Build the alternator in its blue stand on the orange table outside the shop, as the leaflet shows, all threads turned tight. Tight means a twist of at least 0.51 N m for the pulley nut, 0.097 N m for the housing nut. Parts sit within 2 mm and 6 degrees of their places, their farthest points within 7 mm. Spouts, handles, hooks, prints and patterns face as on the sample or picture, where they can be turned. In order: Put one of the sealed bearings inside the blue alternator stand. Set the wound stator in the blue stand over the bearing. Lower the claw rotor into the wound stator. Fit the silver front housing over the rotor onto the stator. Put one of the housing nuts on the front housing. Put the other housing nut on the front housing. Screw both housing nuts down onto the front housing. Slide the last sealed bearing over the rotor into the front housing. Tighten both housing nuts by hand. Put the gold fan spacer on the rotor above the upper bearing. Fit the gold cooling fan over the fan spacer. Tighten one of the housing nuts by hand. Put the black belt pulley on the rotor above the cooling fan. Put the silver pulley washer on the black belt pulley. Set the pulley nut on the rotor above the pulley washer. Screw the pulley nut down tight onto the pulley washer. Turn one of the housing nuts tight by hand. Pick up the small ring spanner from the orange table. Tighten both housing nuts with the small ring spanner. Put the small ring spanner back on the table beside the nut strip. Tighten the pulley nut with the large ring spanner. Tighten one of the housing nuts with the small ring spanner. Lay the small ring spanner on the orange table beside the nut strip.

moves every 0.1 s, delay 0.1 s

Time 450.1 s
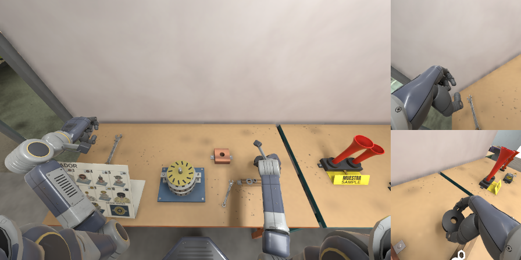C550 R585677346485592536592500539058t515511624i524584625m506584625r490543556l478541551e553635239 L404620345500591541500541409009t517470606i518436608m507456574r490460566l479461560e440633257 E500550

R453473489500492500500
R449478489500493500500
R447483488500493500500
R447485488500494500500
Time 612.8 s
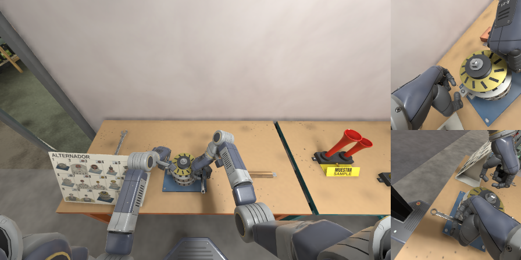C550 R508680322514593465401514498001t517534607i519555608m506545562r490543556l478542550e543628270 L465673340500600500473500404007t518469606i518436608m506456574r490459566l478461560e448635240 E500550

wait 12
R500500499501499500500
R501500499501497500500
R503499499500494500500
R504499499500493500500
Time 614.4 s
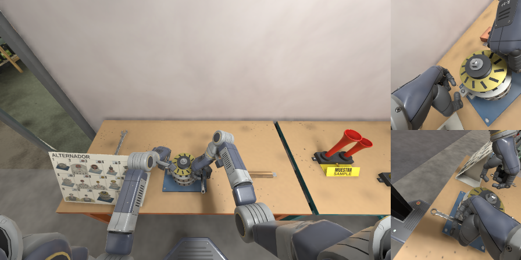C550 R509680323514593467401514496001t517534607i519555608m506545562r490543556l478542550e543628270 L465673340500600500473500404007t518469606i518436608m506456574r490459566l478461560e448635240 E500550

R504499498500494500500
R503499497
R503499496500498500500
R503499494
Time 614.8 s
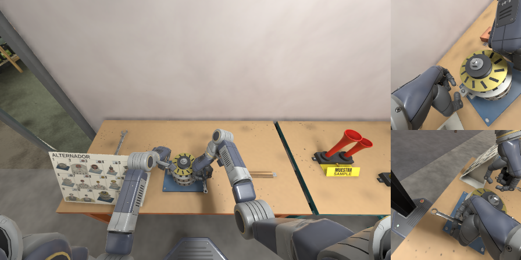C550 R510680322517593468402514488001t517534608i519555608m506545562r490543556l478542550e543628272 L465673340500600500473500404007t518469606i518436608m506456574r490459566l478461560e448635240 E500550

R504499492
R504498491
R504497491
R504497491t500505497
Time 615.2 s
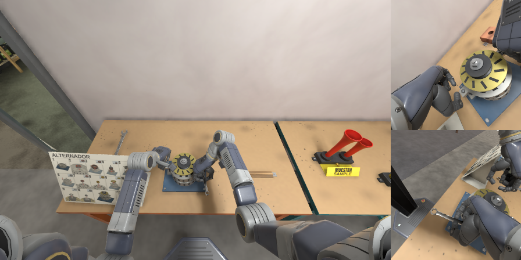C550 R512679320517593468402514487001t517534608i519554607m506545562r490543556l478542550e544629269 L465673340500600500473500404007t518469606i518436608m506456574r490459566l478461560e448635240 E500550

R504496490
R504496490
R504497491
Ri501497499
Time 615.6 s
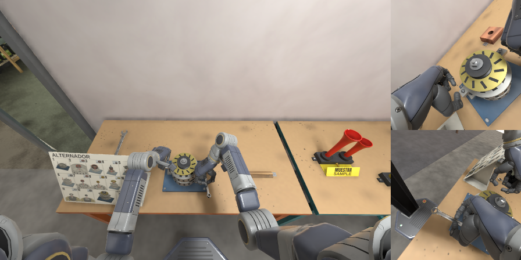C550 R513678316517593468402514487001t517534608i519553606m506545562r490543556l478542550e545630266 L465673341500600500473500404007t518469606i518436608m506456574r490459566l478461560e448635240 E500550

hold
R501499499
Rt500506496i500497499
R500499497 L500497500
